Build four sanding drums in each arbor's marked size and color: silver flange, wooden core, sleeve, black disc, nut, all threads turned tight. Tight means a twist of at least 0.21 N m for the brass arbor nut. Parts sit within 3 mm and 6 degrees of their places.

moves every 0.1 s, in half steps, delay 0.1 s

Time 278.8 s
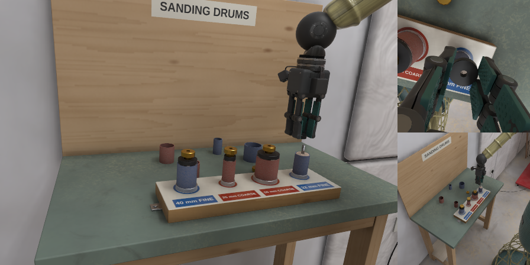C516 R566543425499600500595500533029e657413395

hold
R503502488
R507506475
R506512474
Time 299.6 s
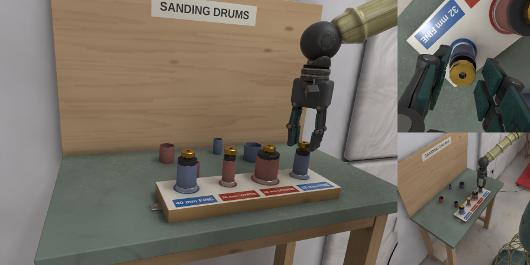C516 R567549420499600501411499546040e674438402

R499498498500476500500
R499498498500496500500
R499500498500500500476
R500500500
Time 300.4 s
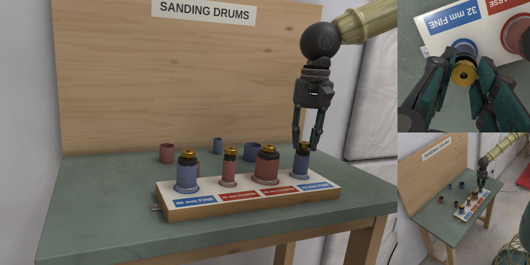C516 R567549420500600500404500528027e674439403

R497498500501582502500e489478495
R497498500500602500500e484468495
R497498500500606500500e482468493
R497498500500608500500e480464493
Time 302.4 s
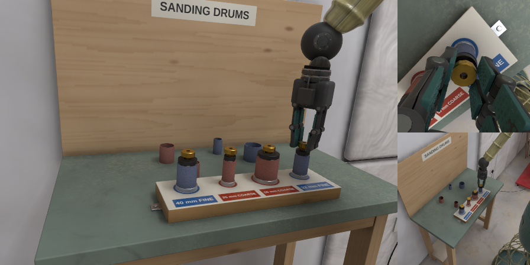C516 R567549420499600500560501420027e628393387

R501498502500608497500
R501498502500608497500e409464470
R500498500500606497500
R501498502499600498500
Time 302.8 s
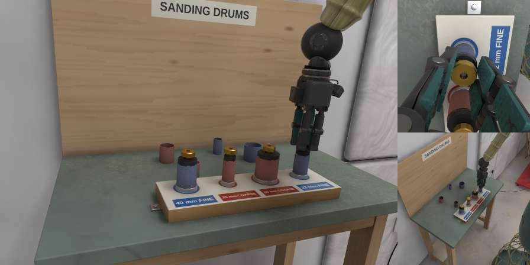C516 R567549420499600501484500401027e610386381

R500496500499588498500
R501496502499570498500
R501496502499538498500
R501496502499512498500
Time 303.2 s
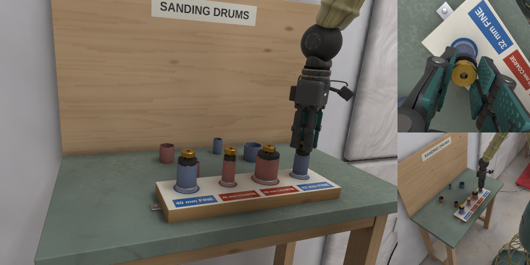C516 R567549420499600501432500426027e599383378

hold
hold
R500496500502500499513
hold
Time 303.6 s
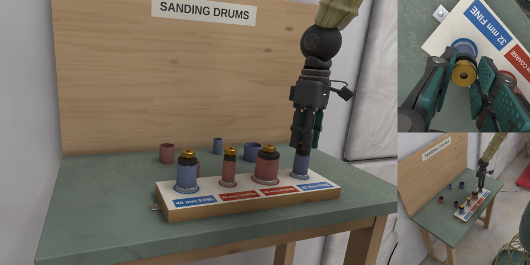C516 R567549420499600500431500428027e598383377

hold
hold
R500500500500482500500
R500500500500440500500
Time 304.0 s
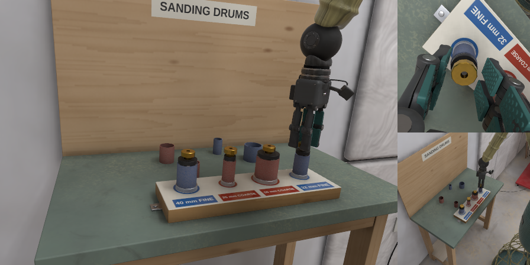C516 R567548420499600501431500428040e597383377

R502500499500406500500
R502500499500392500500e580520528
R499500498500392500500
R497500500500392500500e590532531
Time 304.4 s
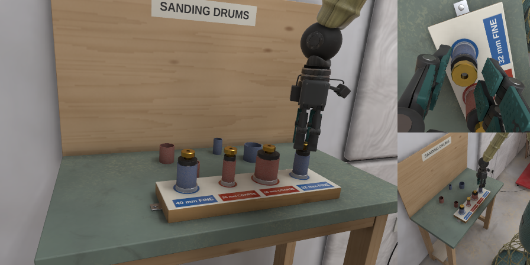C516 R567548420499600501494501400040e613386382

R497500500500390500500
R500500500500392500500e592542532
R502500499500392500500
R499500498500392500500e588552529
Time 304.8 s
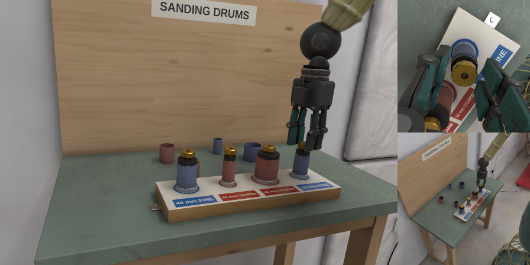C516 R567548420500600501569501428040e633395389

R499500498500392500500
R499500498500390500500e578558525
R497498500500390500500
R500500500500392500500e564558523
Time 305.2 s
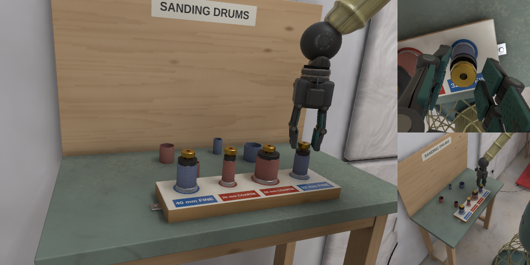C516 R567549420499600501600501502040e650407394

R500500500500394500500
R499500498500392500500e550554518
R497498500500392500500
R499500498500394500500e541550512
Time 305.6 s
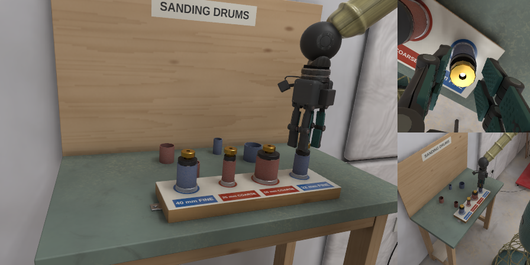C516 R567549420499600500568500574040e661419398

R499500498500396500500
R499500498500396500500e533544511
R497498500501396502500
R499500498500396500500e530542510
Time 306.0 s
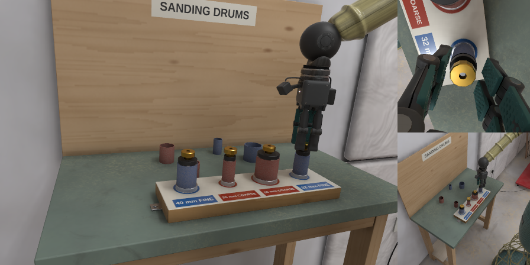C516 R567548420499600500495500600040e668428400

R500500500500394500500
R500500500500396500500e523538508
R499498498500396500500
R499498498501396502500e518530504
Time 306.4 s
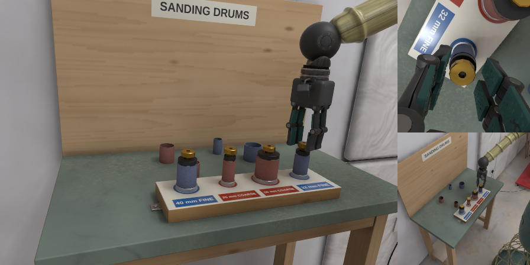C516 R567549420500600500426500567040e673436402

R499500498501396502500e518532504
R500500497500398500500e514530505
R499500498500398500500e514528505
R498498501500426500500
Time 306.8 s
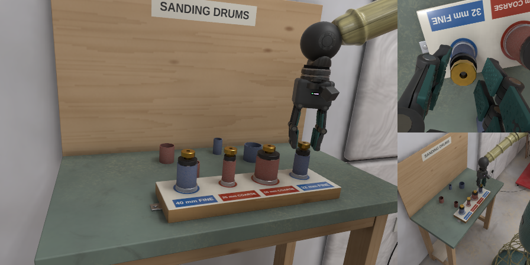C516 R567548420499600500400499496040e676443403

R500500500500470500500
R499500498
R499500498500500500476
hold
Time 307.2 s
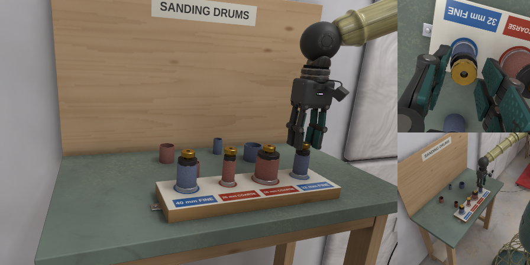C516 R567549420499600500404499473040e676443403

hold
hold
hold
R498498501502532499500e497494500
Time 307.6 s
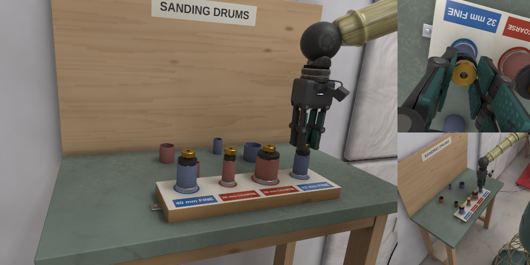C516 R567549420499600500404499473025e676443403

R497498500502574499500
R497498500500598500500e486474495
R497498500500604500500e486472495
R497498500500604500500e484470495
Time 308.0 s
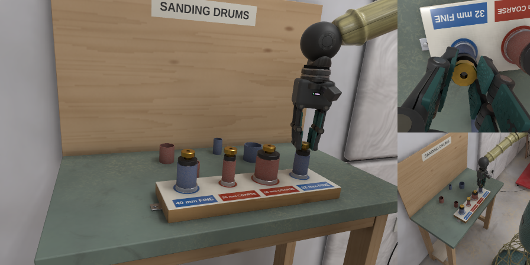C516 R567549420499600500404499526025e674439402

R497498500500606500500e479466495
R497498500500608500500e478466494
R497498500499606498500e476464495
R497498500499604498500e475464493
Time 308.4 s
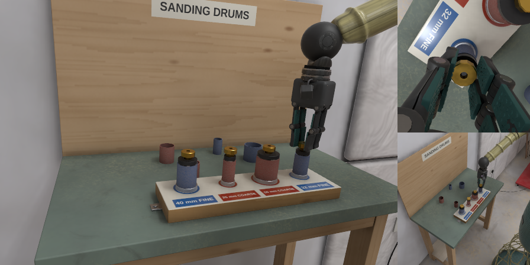C516 R567549420499600500450499587025e670432401

R497498500500606500500e471460491
R497498500500606500500e471458491
R498498501500606500500e469458491
R498498501500608500500e465456489
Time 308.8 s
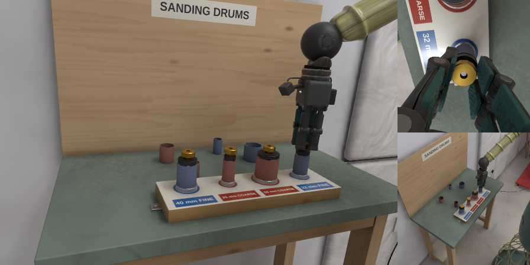C516 R567549420499600500526500597025e664423399

R498498501499608498500e459452488
R498498501499610498500e455450486
R498498501500612500500e451448484
R498498501502610499500e445446483
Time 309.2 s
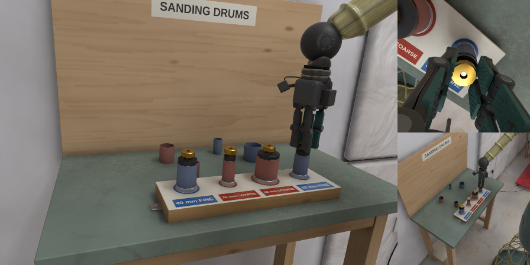C516 R567549420499600500582501557025e658416397

R498498501500610500500
R498498501500610500500e431442476
R498498501500612497500e425442475
R498498501500612497500
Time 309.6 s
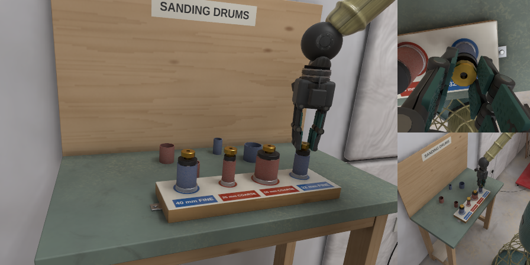C516 R567549420499600500595501469025e642401392

R498498501499612498500e412444471
R498498501499612498500e412450471
R500498500500610497500e407454471
R500498500500610497500
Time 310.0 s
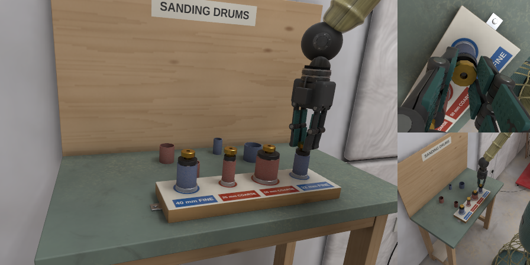C516 R567549420498600500542501409025e624391386

R500498500500610497500e406464470
R500498500499608498500
R500498500499598498500
R500496500499588498500
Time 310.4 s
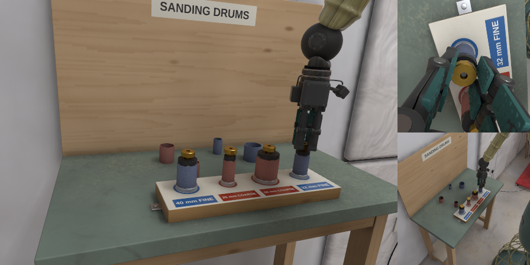C516 R567549420498600501472500404025e610386381

R498496501500566497500
R498496501500532497500
hold
hold
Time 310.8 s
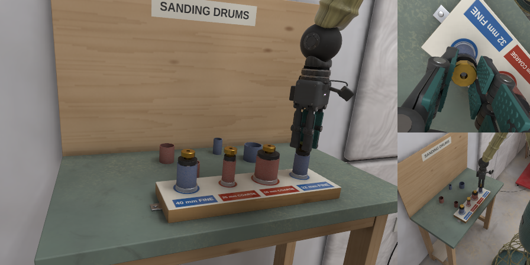C516 R567549420499600500430500428025e598383378

R501496502500498500515
hold
hold
R499500498
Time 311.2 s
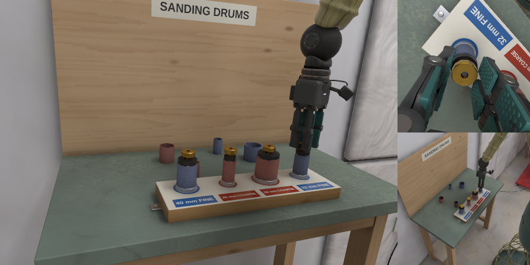C516 R567548420499600500430500428041e598383378

R499500498500492500500
R499500498500454500500
R499500498500414500500
R500500500500396500500e570516521
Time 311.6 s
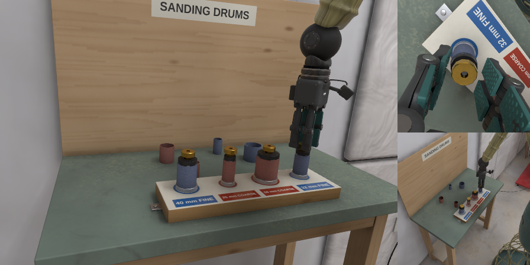C516 R567549420499600500449500414040e603384379

R500500500500392500500
R500500500501392502500e587526528
R499498498501394502500e592532532
R499500498500394500500
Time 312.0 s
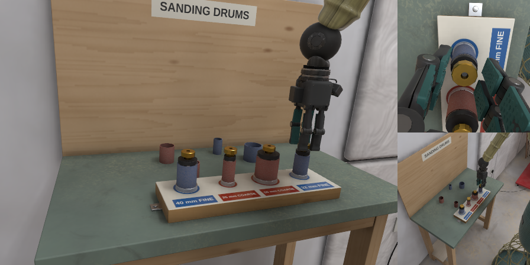C516 R567548420499600501527501404040e622390385

R500500500500394500500e588546529
R497500500500392500500
R499500498500392500500e584552527
R499500498500394500500e582556527
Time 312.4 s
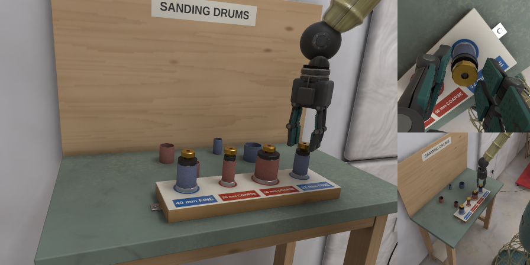C516 R567549420499600501583501445040e635397390

R500500500500392500500
R500500500500394500500e565554522
R499498498500392500500
R499500498500392500500e556554519
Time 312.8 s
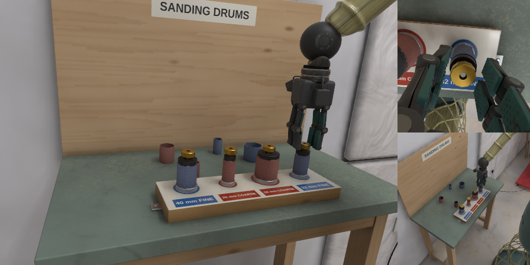C516 R567549420499600500595500531040e654412396

R499500498500392500500
R499500498500394500500e542548514
R499498498501392502500e541550512
R499500498500394500500e535546511
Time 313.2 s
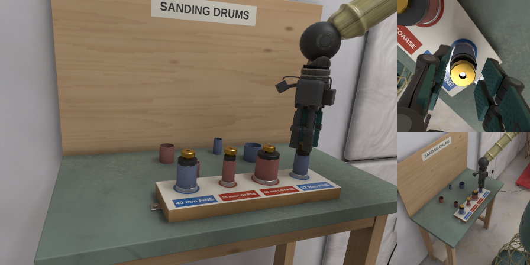C516 R567549420499600500542500591040e664423399

R500500500500394500500
R499500498500396500500e526540508
R499498498501396502500e526540508
R499500498501396502500e523538508
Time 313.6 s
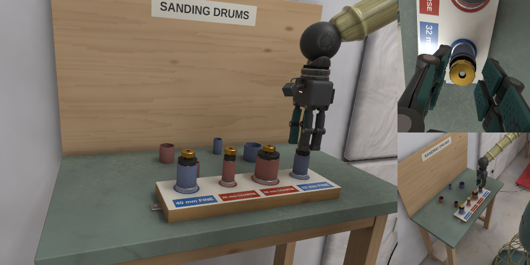C516 R567549420499600500466500594040e670432401

R500500500500398500500e518532507
R499500498502396499500e518534507
R497498500502398499500
R499500498500398500500e514528505
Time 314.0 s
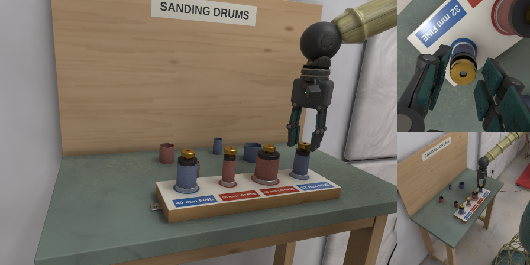C516 R567549420499600501410499543040e674438403

R499500498500398500500e516534505
R500500500500424500500
R500500500500466500500
hold
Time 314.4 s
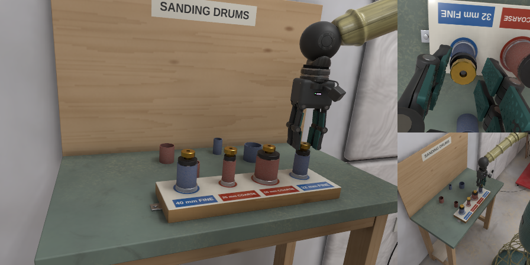C516 R567549420500600500402500482040e676443403

R499498498500500500476
hold
hold
R499500498
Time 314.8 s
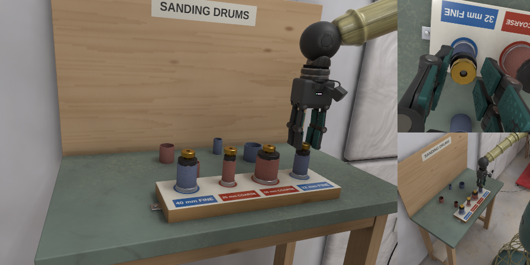C516 R567549420500600500402500481026e676443403

hold
R498500501500528500500
R498500501500570500500e493484498
R497500500500596500500e490478497
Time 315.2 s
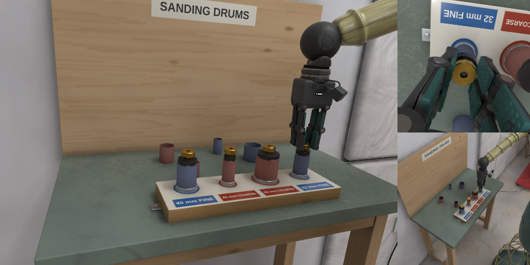C516 R567549420500600500401500489025e676442403

R497500500500604500500e486472495
R497500500500604500500e484468495
R497500500500604500500e481468494
R498498501500604500500e478464494
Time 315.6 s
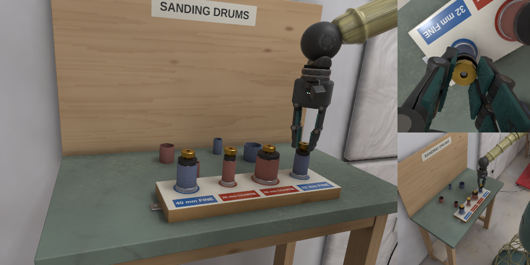C516 R567549420499600500425499566025e672435402

R498498501499606498500e475462493
R498498501499606498500e472462493
R498498501499604498500e472462493
R498498501500604500500e469460491
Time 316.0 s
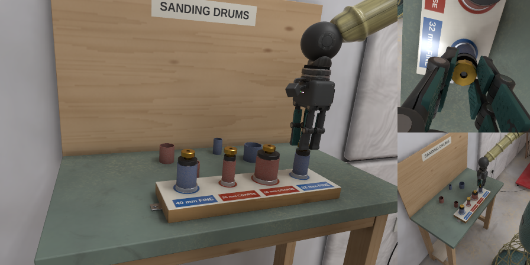C516 R567549420499600500484500599025e669429400

R498498501500608500500e465456489
R498498501499610498500e462454488
R498498501499610498500e457452489
R498498501500610497500e453450487
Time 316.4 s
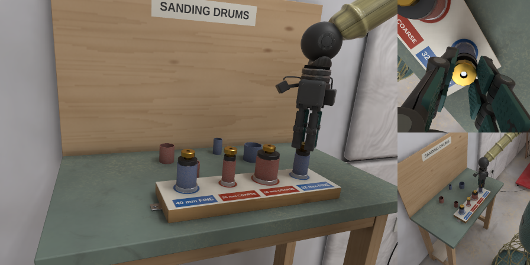C516 R567549420499600500567501574025e660417398

R498498501502612499500
R498498501502610499500e441444481
R498498501502610499500
R498498501499610498500e431442476
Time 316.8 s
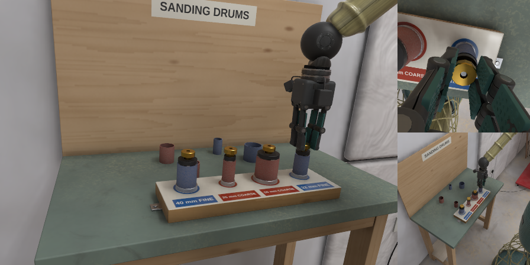C516 R567549420499600500599501512025e651409395

R498498501499608498500e426446477
R498498501500608497500e418446473
R498498501500610497500
R498498501500610497500e408450468
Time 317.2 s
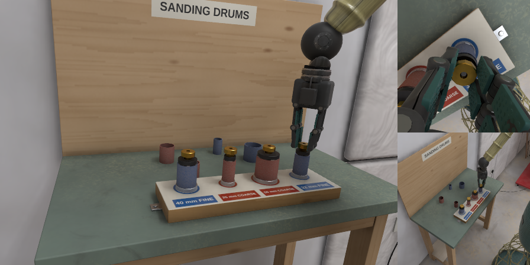C516 R567549420499600500570501428025e631394388

R500498500500610497500
R500498500500610497500e406460470
R500498500500610497500
R500498500499606498500e416474473
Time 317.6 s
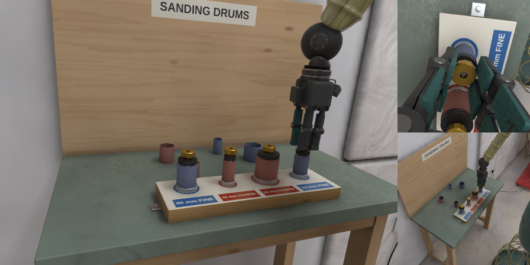C516 R567549420499600500495500400025e612386382

R500498500500598497500e427480474
R500498500502590499500e418482473
R498498501502568499500
R498498501502534499500
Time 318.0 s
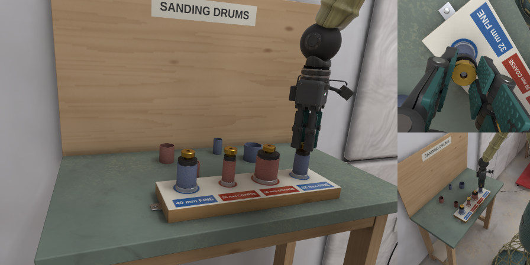C516 R567549420499600500433500426026e597383377

R498498501500512500500
R501498502
hold
R500498500500502500515
